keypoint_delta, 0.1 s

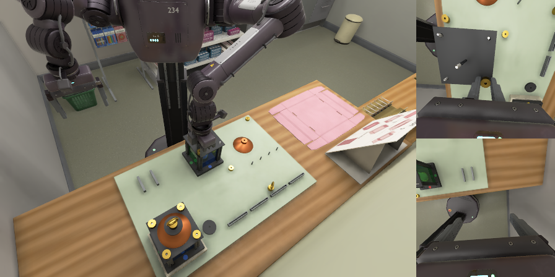R -350 475 484, 0 100 0, -86 0 -51, 110. L 9 655 464, 0 100 0, 53 0 -85, 22. Base. Camera 818, 4 78 62, 100 -6 0

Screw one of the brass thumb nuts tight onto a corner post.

R500500500 L501502499480499498518499501 B500500500
